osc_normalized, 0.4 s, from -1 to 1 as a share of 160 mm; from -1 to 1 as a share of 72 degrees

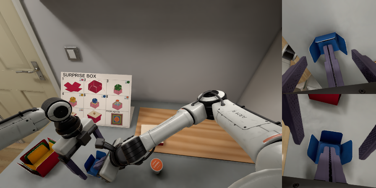R 443 -4 26, 46 45 -77, 70 -71 0, 2. L 445 0 75, -16 -16 -97, 62 -79 3, 110. Base. Camera 147 -44 549, 72 -41 -56, -50 -87 0

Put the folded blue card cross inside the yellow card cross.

[0.000, 0.000, 0.000, 0.000, 0.000, 0.000, 0.90, -0.013, -0.015, -0.112, 0.002, 0.017, 0.066, -0.10, 0.000, 0.000, 0.000]
